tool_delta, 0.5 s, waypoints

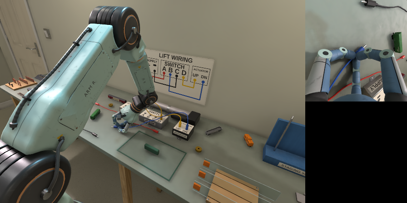R -166 524 653, -60 80 6, -32 -31 89, 4, tips 0 -10 132, 7 4 129, -10 6 133. Base. Camera 1391, 1 49 87, 100 -2 0

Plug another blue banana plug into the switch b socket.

R518510474501500500496t500509495i490495495m511492491 B500500500
